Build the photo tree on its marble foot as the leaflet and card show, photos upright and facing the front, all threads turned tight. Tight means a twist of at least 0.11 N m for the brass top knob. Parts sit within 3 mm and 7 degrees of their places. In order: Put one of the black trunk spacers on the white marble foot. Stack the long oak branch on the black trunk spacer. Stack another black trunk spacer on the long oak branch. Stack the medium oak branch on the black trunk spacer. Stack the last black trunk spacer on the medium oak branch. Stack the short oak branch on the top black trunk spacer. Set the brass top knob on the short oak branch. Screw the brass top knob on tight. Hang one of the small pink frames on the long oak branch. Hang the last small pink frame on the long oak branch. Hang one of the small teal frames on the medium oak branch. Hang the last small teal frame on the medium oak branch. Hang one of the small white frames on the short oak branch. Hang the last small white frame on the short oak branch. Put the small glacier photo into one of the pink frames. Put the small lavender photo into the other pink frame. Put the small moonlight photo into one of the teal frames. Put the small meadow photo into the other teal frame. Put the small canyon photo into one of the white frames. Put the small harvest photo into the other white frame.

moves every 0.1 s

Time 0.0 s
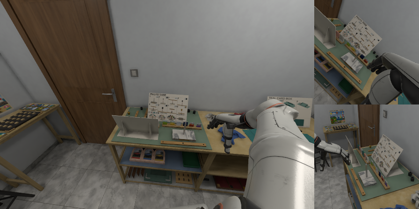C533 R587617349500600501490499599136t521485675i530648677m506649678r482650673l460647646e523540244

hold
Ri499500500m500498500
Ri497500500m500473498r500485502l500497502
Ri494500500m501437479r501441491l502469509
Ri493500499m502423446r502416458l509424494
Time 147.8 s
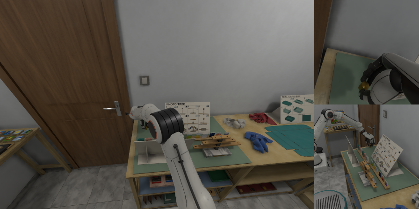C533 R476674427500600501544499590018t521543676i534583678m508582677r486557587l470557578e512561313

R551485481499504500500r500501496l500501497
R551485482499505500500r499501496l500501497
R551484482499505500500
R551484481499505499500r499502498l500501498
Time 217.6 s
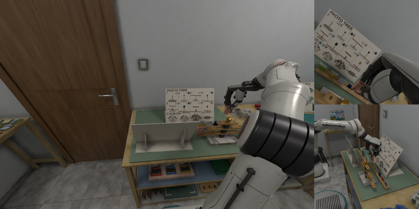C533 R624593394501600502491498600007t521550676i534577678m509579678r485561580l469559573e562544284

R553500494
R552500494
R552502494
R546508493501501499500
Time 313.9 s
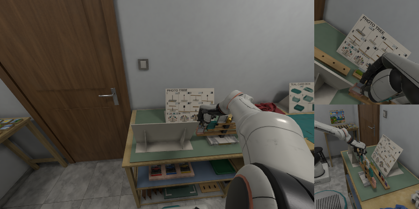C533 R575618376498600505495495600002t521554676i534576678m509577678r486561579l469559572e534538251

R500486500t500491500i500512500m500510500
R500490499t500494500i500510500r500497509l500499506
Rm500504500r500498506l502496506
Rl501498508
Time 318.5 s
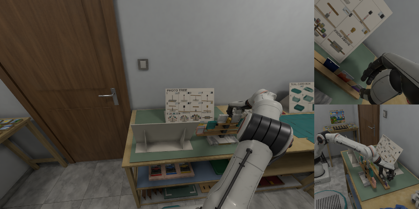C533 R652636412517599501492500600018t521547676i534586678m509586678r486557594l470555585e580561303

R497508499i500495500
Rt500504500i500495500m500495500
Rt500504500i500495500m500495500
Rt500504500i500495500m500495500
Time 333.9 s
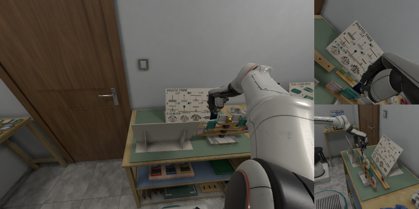C533 R588592378517598508486495599000t522556676i534574678m510573677r486560580l469560572e535538253

R501503495
R500503496499499500500
R499504497
R499505499
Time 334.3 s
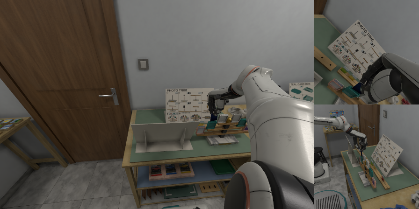C533 R588594376517598507485496599000t522556676i534574678m510573677r486560580l469560572e534538252

R497504500
R497504499
R500504499500500502500
R503504500500500505500
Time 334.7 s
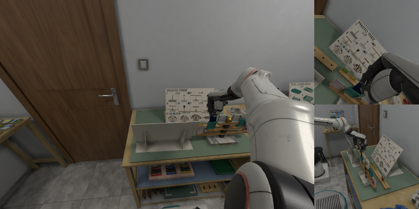C533 R587596376515599507485495599000t522556676i534574678m510573677r486560580l469560572e534538252

R505504501499500506500
R505504501499500506500
R505504500500500506500
R505503500500500505500
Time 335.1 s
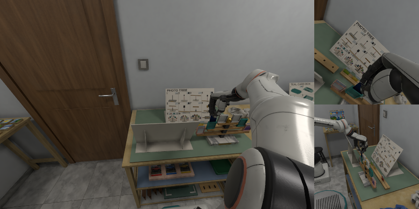C533 R589598377506600506486495599000t522556676i534574678m510573677r486560580l469560572e536538256

R504502500499500504500
hold
hold
hold
hold
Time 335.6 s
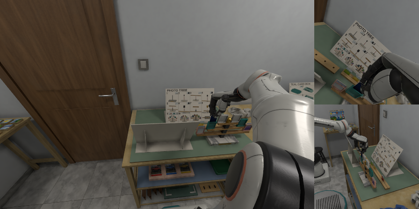C533 R590599377503600505486495599000t522556676i534574678m510573677r486560580l469560572e538538258

R502506499500501502500
R503513499500501504500
R502516500
R501514500
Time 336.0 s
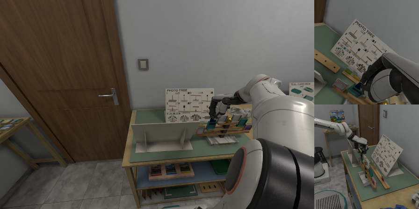C533 R590602377499600505487495599000t522556676i534574678m510573677r486560580l469560572e538538259

R500512499
R500510499
R500506500
R499503500
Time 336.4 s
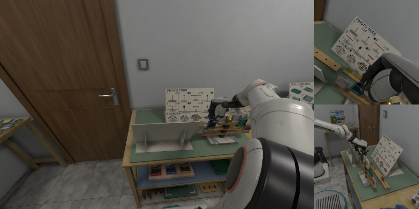C533 R591608377499600505487495599000t522556676i534574678m510573677r486560580l469560572e539538259

R499502499
Rm499493497r499501500
hold
R500502500
Rt501512496i499494498m499495498
Rt500504499i500498500m500498500
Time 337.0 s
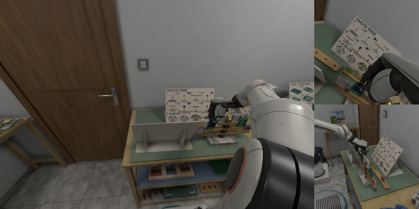C533 R590608377500600505487495599000t522556676i534574678m509573677r485561580l469560572e539538259

R500501499t500499500i500501500m500501500
Rt500499500
R500501500t500499500i500502500m500502500
R500498500t500498500i500503500m500503500
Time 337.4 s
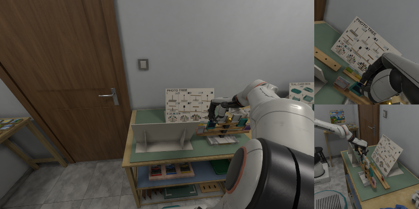C533 R591608377500600505487495599000t522553676i534575678m509574677r485561580l469560572e539538259

R500494499t500494500i500508500m500509501r500499502l500499502
R500488499t500491500i500510500m500512501r500500505l500500504
R500485500t500494500r500498505l500498505
R500490500t500498500r500498509l502497508
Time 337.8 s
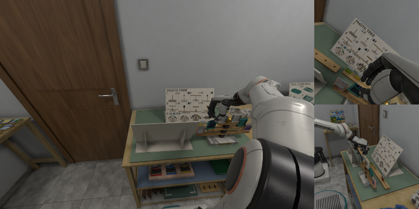C533 R591603377500600505487495599019t522546676i534585678m509586678r485560584l468559576e538538259

Ri500502500l502496505
Rr500499507l501499503
Rr500500503l500500503
R499498501r500500502
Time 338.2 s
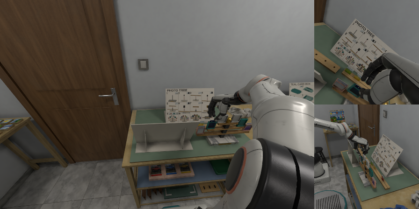C533 R590603377499600505487495599020t522546676i534587678m509587678r486557593l469556582e538538259

R496491508r500500501
R491485517
R485482528499501500500
R481484536499501500500
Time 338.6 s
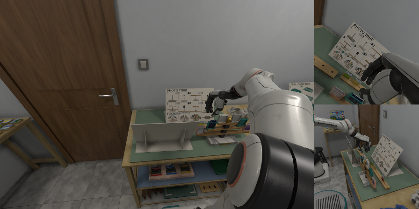C533 R587597384499600504488496599020t522546676i534587678m509587678r486557593l469556584e541538263

R484497532499501500500
R487513525499501500500
R488529522500502500500
R488540522500502500500
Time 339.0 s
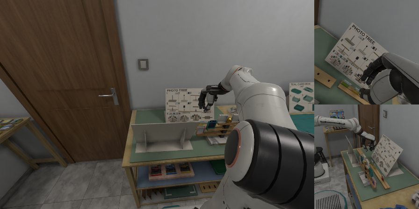C533 R580602397499600501490499599020t522546676i534587678m509587678r486557593l469556584e544538271

R489544520500501500500
R490541517500501500500
R491537512
R493531508501501499500
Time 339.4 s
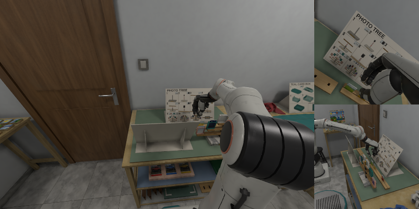C533 R575620404499600499491501600020t522546676i534587678m509587678r486557593l469556584e546540278

R495525503
R496519501
R498511499
hold
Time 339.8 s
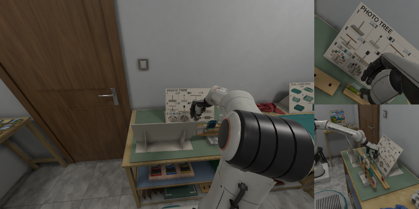C533 R574629406500600500492500600020t522546676i534587678m509587678r486557594l469556584e547540279

hold
hold
R499506499
R497513499
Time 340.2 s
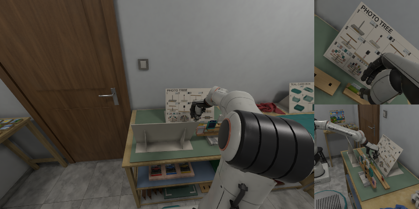C533 R574630406500600500492500600020t522546676i534587678m509587678r486557593l469556584e547540279

R495516498
R495515498t500501501i500497500m500497500
R495512499t500503501i500495500m500495500
R497508499t500504500i500495500m500495500
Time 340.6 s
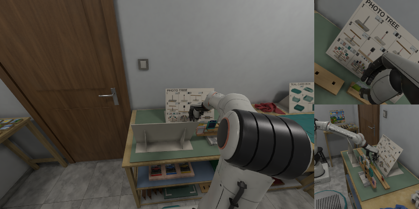C533 R572636406500600500492500600016t522547677i534585678m509585678r486557594l469556584e547540280

R498504499t500506500i500495500m500495500
Rt499505500i500495500m500495500
R500499499t500505500i500495500m500495500
Rt500505500i500495500m500494500
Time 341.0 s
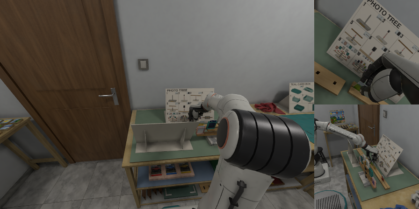C533 R571638406500600500492500600004t521553677i534578678m509578678r486557593l469556584e547540281

Rt500505500i500495500m500495500
Rt500505500
Rt500507497i499497498m499497498r500500499l501500499
Rt501514494i498495497m499494496r500500496l501501496
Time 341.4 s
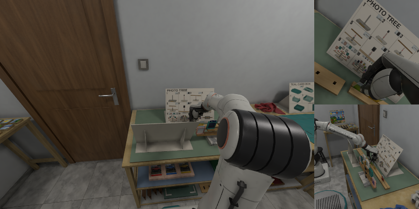C533 R571637406500600500492500600000t522555678i534575679m510575679r486557593l469556584e547540281

Rt502519492i497492496m499491495
Rm499492496r500500496l501501496
R500497499r500500496l501501497
R500488499t502517494r500501496l501501497
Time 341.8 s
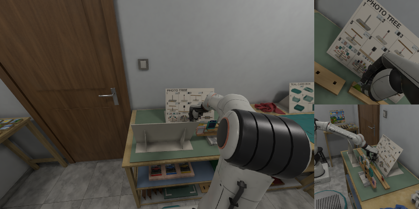C533 R571637405500600500492500600000t521557676i533575678m509575678r486558588l470557579e547540280

R502478499500501500500r500501496l500501497
R508469497500500501500
R514464495m500492496r500501496l500501497
R523460494500500502500
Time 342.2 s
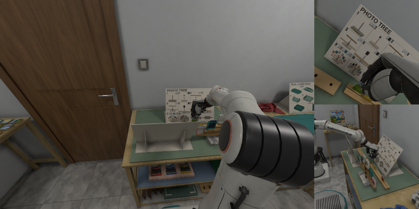C533 R575625405499600501492499600000t521557676i533575678m509575678r486558584l469558575e546540278

R529459492500500503500r500501496l500501497
R533459490500500503500
R533460490500499503500r499502498
R533461491500499503500
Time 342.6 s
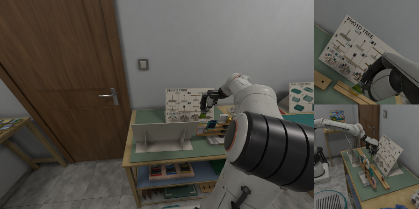C533 R588607401495600502491498600000t521557676i533575678m509575678r486560580l469559573e549540277

R533461490500500503500
R534461490500500503500
R536465490500499503500
R538474489500499503500
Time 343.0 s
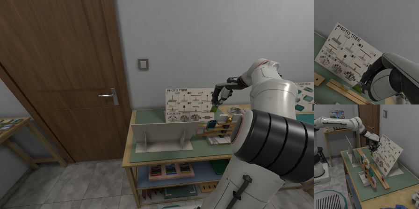C533 R602590397491600503491497599000t521557676i533575678m509575678r485561580l469560573e556542281

R540484488500500503500
R544494487500500504500
R549499485500499504500
R552501484501499503500
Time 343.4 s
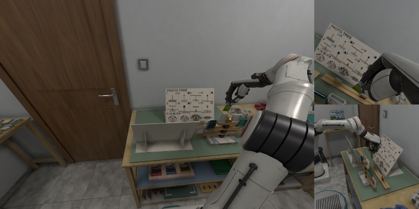C533 R621586392486599503490496599000t521557676i533575678m509575678r485561580l469560573e567547287

R550501485501500502500
R545503486500500502500
R539507488500500502500
R527511492
